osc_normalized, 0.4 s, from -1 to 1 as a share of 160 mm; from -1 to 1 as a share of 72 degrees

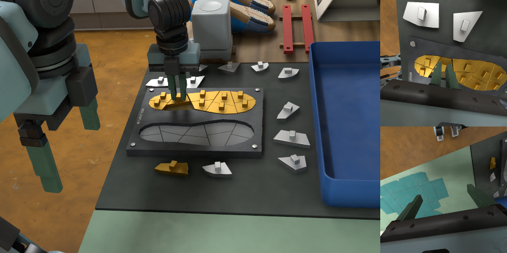R 424 -145 299, 0 0 -100, 0 100 0, 110. L 400 378 36, 0 0 -100, 100 10 0, 11. Base. Camera 715 -589 695, -23 77 -60, 97 23 -9

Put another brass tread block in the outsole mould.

[0.000, 0.000, 0.000, 0.000, 0.000, 0.000, -1.00, 0.001, 0.000, -0.004, 0.000, 0.000, 0.000, 0.58, 0.000, 0.000, 0.000]
